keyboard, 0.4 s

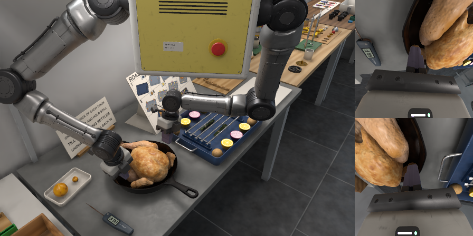R -45 769 892, -15 97 -19, 60 24 76, 0. L -195 770 705, 15 97 19, 60 -24 76, 0. Base. Camera 875, 0 60 80, 100 0 0

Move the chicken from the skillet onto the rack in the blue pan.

R> a12 f44 s4 L> d2 f44 w12
